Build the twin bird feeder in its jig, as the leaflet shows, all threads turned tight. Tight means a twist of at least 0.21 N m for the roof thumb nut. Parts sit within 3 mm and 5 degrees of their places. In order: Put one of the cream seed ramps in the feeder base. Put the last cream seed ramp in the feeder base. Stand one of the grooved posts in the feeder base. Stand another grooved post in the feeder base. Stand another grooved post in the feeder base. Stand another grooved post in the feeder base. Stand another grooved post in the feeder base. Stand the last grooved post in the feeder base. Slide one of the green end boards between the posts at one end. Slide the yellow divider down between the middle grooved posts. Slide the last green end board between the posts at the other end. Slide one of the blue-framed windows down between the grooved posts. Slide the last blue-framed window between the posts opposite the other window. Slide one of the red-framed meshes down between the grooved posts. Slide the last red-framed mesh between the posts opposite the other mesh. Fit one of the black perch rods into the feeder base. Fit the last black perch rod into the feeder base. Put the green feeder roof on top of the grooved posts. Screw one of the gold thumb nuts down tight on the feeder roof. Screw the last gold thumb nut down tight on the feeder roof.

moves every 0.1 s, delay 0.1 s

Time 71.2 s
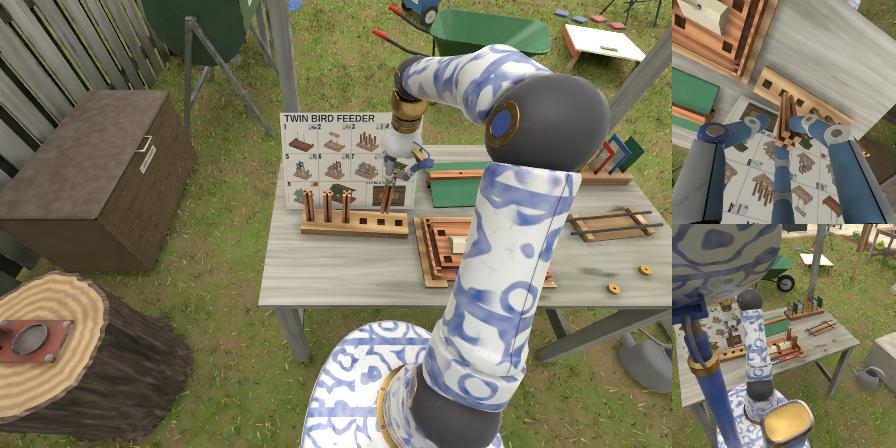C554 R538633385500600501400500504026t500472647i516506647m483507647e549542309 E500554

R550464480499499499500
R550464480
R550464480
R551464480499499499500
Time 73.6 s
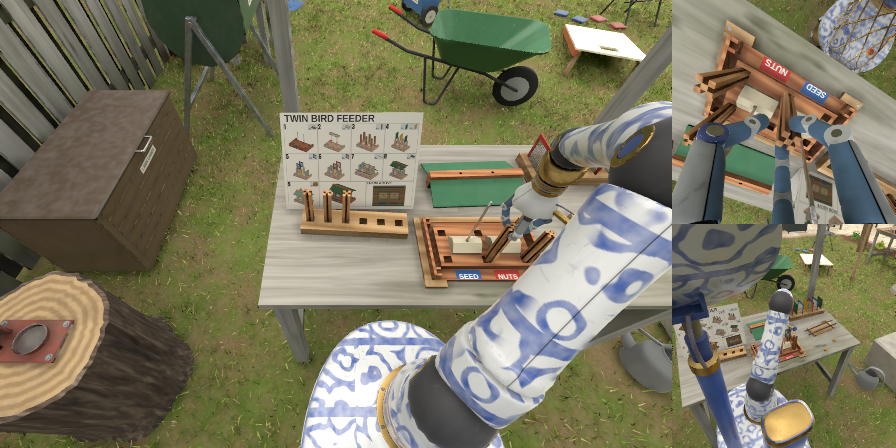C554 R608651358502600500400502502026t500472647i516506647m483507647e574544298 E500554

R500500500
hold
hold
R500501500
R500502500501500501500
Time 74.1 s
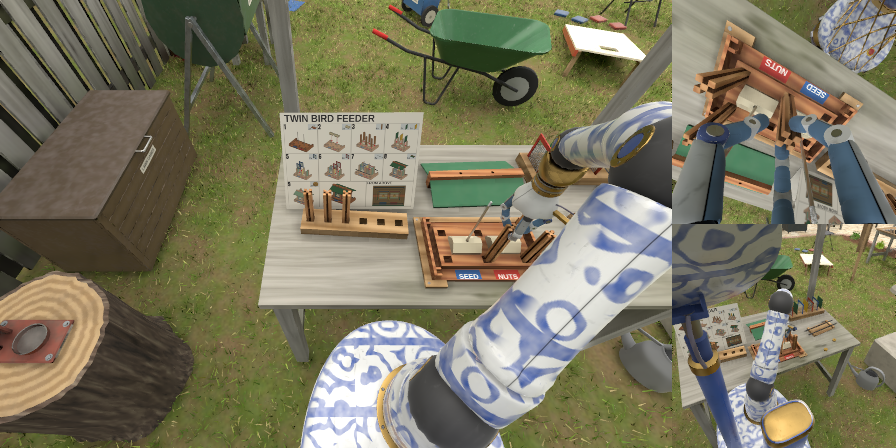C554 R608651358502600500400502502026t500472647i516506647m483507647e574544298 E500554

R500502500
R500501500501500501500
R500501500
hold
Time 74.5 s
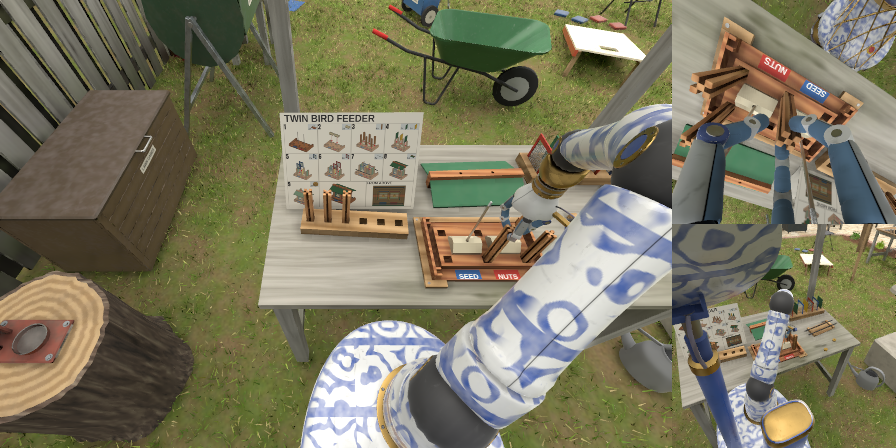C554 R608652358501600501400501501026t500472647i516506647m483507647e575544297 E500554

hold
hold
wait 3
R499501499500501500500
R499503499
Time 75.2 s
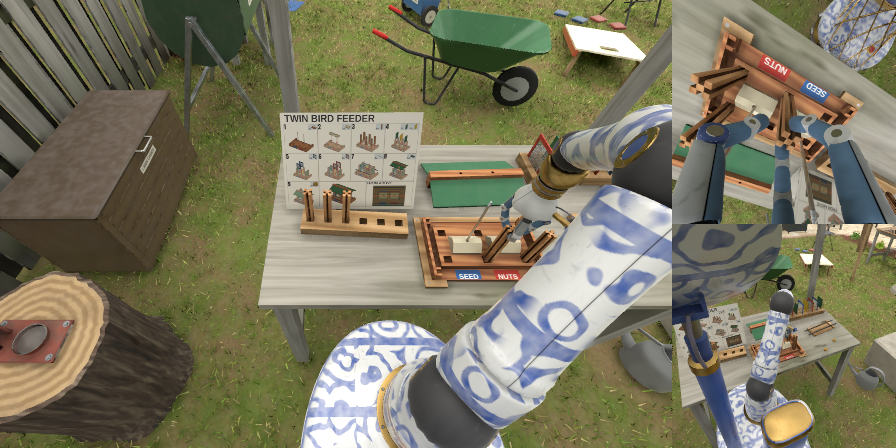C554 R608652358501600501400501501026t500472647i516506647m483507647e575544297 E500554

R500504500
R500505500
R500507500
R500509500
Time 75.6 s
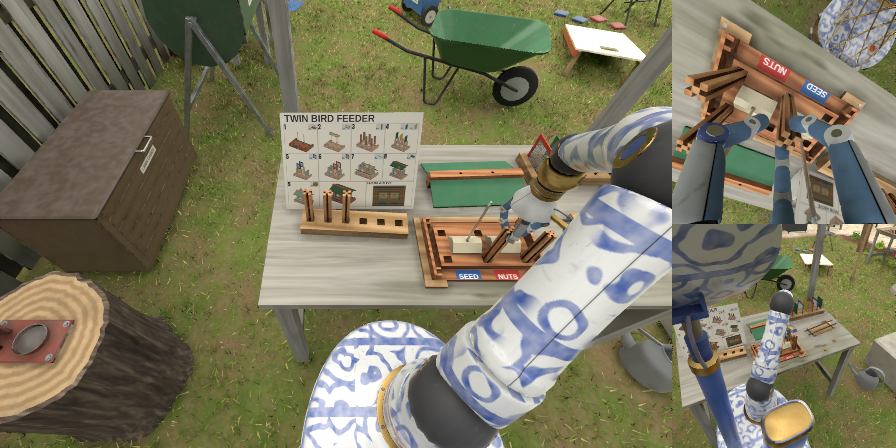C554 R608654358501600501400501502026t500472647i516506647m483507647e575545298 E500554

R500509500
R500507500
hold
R500501500
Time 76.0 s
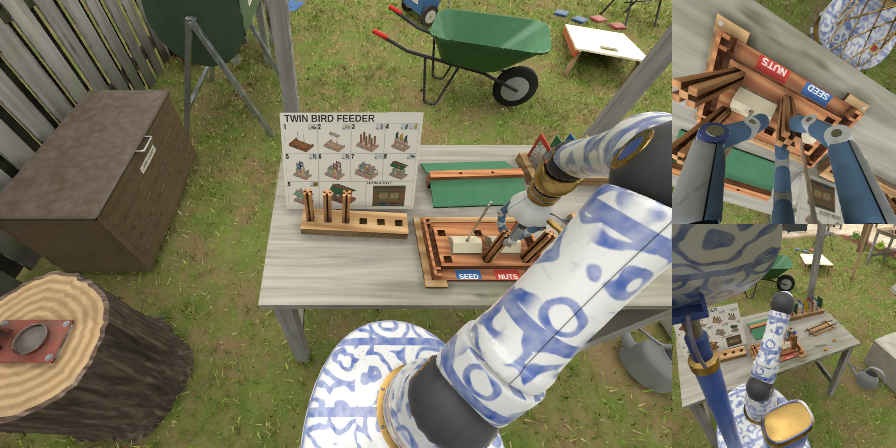C554 R608658358501600501400501502026t500472647i516506647m483507647e577546299 E500554

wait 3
Ri495499499m505499499
Ri499500500m501500500
Rt500499500i501501500m499501500
Rt500498500i501501500m499501500
Rt500497500i502502499m498502499
Rt500496500i502502500m498502500
Ri507505500m494505500
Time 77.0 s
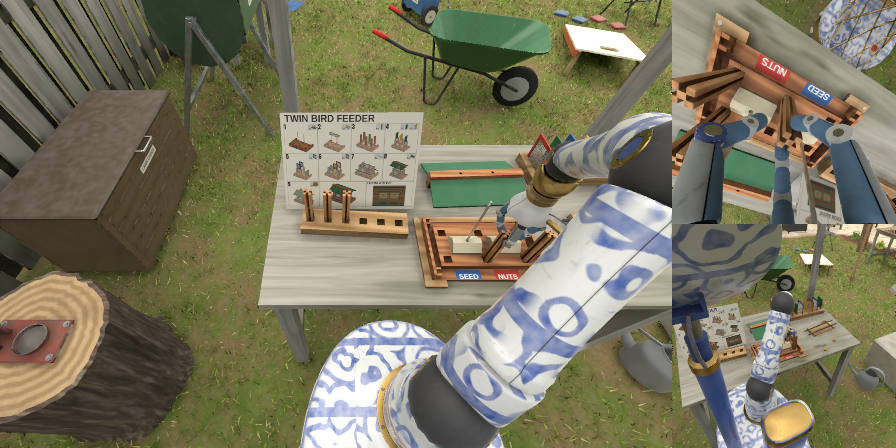C554 R608658358501600501400501502031t500470647i518507647m481508647e577546299 E500554

R499499500t500499500i506506500m494505500
R499494500t500502500
R500487500t500504500
R500475500t500504500m500502500
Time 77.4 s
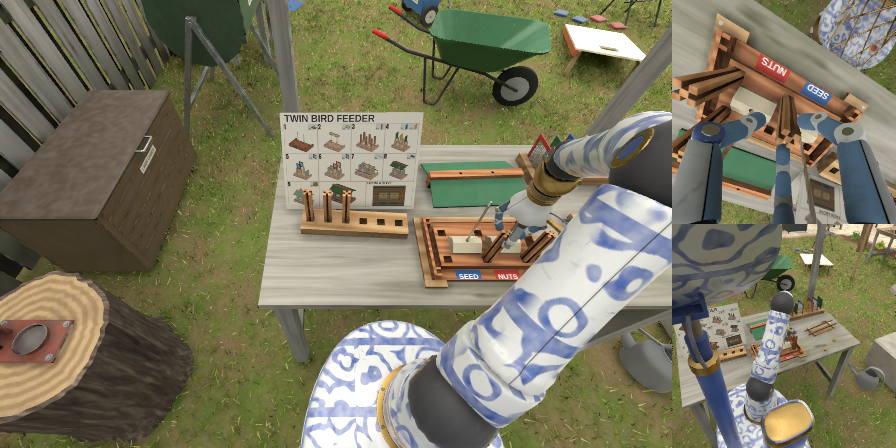C554 R608656358501600501400501502042t500469647i524513647m476513647e576546299 E500554

R497463501
R488455504
R478453508
R463465513500501501500
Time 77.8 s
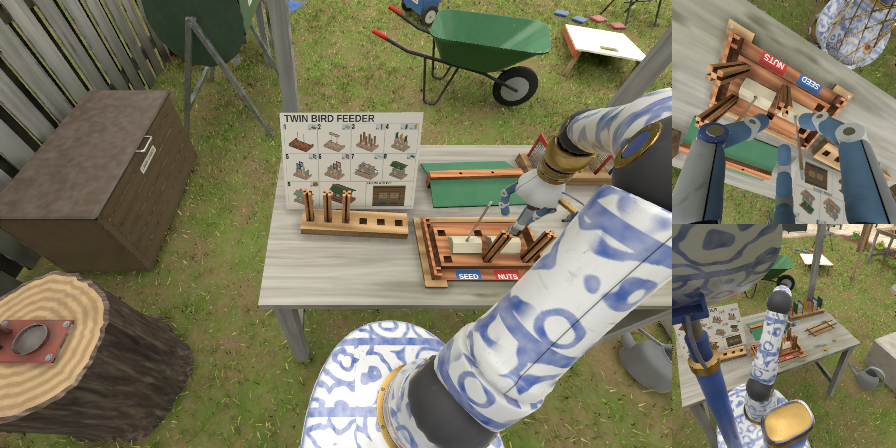C554 R604639359501600502400501503040t500472647i525513647m476514647e571541294 E500554

R451480518
R446495520
R444506520499501501500
R444511520
